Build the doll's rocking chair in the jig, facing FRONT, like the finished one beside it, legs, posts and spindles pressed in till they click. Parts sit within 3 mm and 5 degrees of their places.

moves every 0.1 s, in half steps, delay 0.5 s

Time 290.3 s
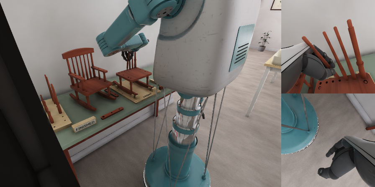C529 R613679476550575456444567549024t515519624i516574626m506543574e630560479 L478578516495592538588523457001t515463624i524449625m506445626e465533424

L492500510488500489500
L486500516484500486500
L485502514483500485500
L488504510487500487500
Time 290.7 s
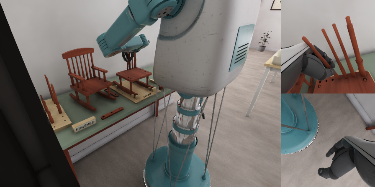C529 R613679476550575456444567549024t515519624i516574626m506543574e630560479 L478579516494592538588523458001t514463624i524449625m506445626e465534424

L491504508492500491500
Lm500507496
hold
L500504500
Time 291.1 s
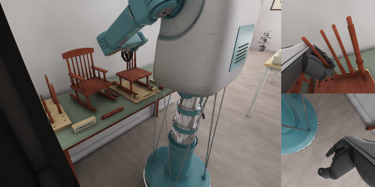C529 R613679476550575456444567549024t515519624i516574626m506543574e630560479 L477579517500595531589514456001t514463624i524449625m506445626e465532426

hold
hold
L500506500
L500508500
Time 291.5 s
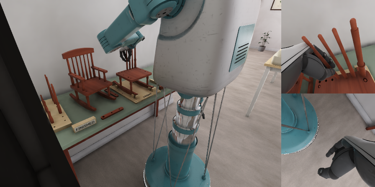C529 R613679476550575456444567549024t515519624i516574626m506543574e630560479 L475579519507597525589505455001t514463624i524449625m506445625e466530428

L502510499
L502512499t500494498i500502499m500506497e498498501
Lt500498499i500501499m500502499e498496501
Lt500501500i500499500m500499500
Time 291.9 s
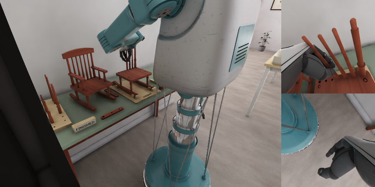C529 R613679476550575456444567549024t515519624i516574626m506543574e630560479 L475579519507597525589505455001t514463624i524449625m506445625e466530428

Lt500501500i500498500
Lt500502500i500497500m500498500
Lt500502500i500497500m500498500
Lt500506500i501492500m500494500
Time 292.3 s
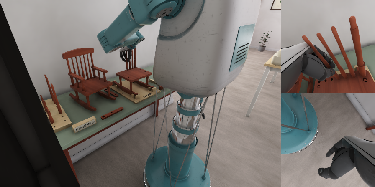C529 R613679476550575456444567549024t515519624i516574626m506543574e630560479 L475580519507597525589506455001t515463624i524450625m507445625e466530428

Lt500508500i500485500m500491500
Lt500506500i500489500m500493500
Lt500502500
L499498498
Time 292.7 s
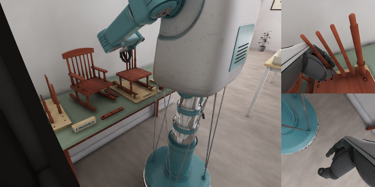C529 R613679476550575456444567549024t515519624i516574626m506543574e630560479 L475581519507597525589505455006t515466624i524447625m507443625e466530428

L495482489498500501500
L491464479496500500500
L488444477489500502500
L483430480485500503500
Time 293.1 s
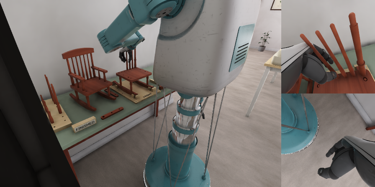C529 R613679476550575456444567549024t515519624i516574626m506543574e630560479 L475581519507597525589505455023t514473624i524434625m507434625e466530428

L485416491483500504500
L486406500482500505500e492440532
L494404513482500505500e503432546
L500412526482500505500
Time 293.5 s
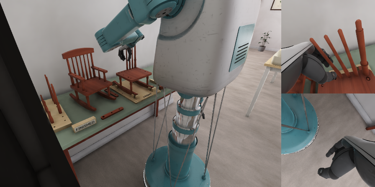C529 R613679476550575456444567549024t515519624i516574626m506543574e630560479 L474576516506597523589505455023t515472624i524434625m507434625e464529427

L502436537483500504500
L501458538486500504500
L499478524492500503500
L499492510
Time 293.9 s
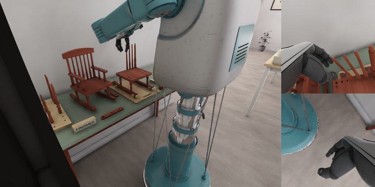C529 R613679476550575456444567549024t515519624i516574626m506543574e630560479 L471558514503599511589502455023t515472624i524434625m507434625e460520430

hold
hold
hold
L500512500
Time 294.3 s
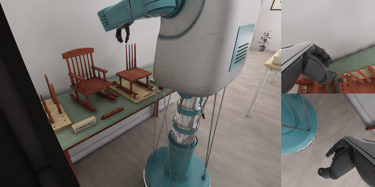C529 R613679476550575456444567549024t515519624i516574626m506543574e630560479 L471545520500600500589500455023t515472624i524434625m507434625e466508440

L500520500
L500520500
L500514500
L500510500
L500508500
